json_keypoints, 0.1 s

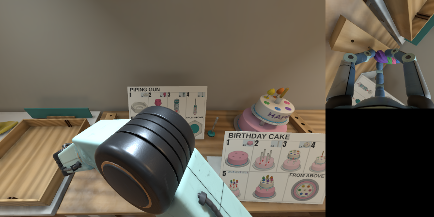R 441 503 883, 65 19 -73, 74 3 67, 25, tips 0 -21 146, 19 11 146, -17 10 146. Base. Head -6 42. Camera 60 202 1446, 74 -7 -67, -10 -100 0
{"arm": {"points": [363.0, 479.7, 971.6, 424.2, 502.2, 868.3, 457.8, 503.7, 898.5], "thumb": [0.0, -20.8, 146.5], "index": [18.7, 11.1, 146.2], "middle": [-16.7, 9.8, 146.0]}, "base": [0.0, 0.0, 0.000], "head": [-0.097, 0.740]}

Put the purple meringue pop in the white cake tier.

{"arm": {"points": [363.3, 477.4, 999.5, 430.0, 500.2, 901.1, 452.9, 501.1, 921.7], "thumb": [0.0, -13.7, 143.6], "index": [9.0, 5.3, 141.7], "middle": [-8.4, 5.1, 142.0]}, "base": [-0.1, 0.1, 0.000]}
